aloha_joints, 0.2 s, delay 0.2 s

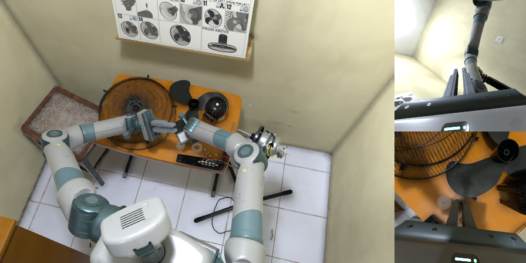R joints 78 -11 -120 62 -96 46 30, 625 195 670, 16 20 -97, 77 -64 0, 11. L joints 45 56 -79 88 19 77 -12, 526 207 975, 1 -86 50, -50 -44 -75, 13. Torso joints 678. Base. Camera -2 -182 2259, 39 20 -90, 41 -91 -3
[0.790, 0.976, -1.372, 1.539, 0.329, 1.336, -0.210, 0.10, 1.362, -0.186, -2.103, 1.080, -1.676, 0.804, 0.522, 0.08, 0.678, 0.000, 0.000, 0.000]

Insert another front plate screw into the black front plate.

[0.790, 0.976, -1.371, 1.542, 0.329, 1.335, -0.211, 0.10, 1.372, -0.181, -2.100, 1.096, -1.677, 0.807, 0.529, 0.08, 0.677, 0.000, 0.000, 0.000]
